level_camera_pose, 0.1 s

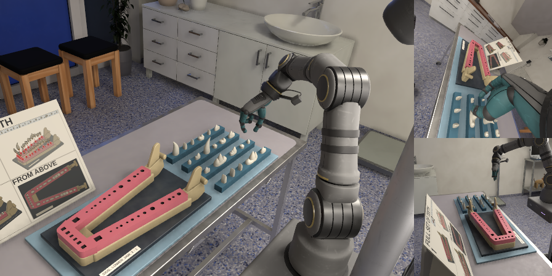R 168 578 962, 0 100 0, -97 0 -25, 11, tips 13 22 104, 13 56 104, 5 37 62. Base. Camera 1608, 4 54 84, 100 -7 0
R542645490500600500403500475011t500500500i500500500m500500500 B500500500

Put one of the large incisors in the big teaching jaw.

R535655487500600500415500447000t501513497i501488497m500500498
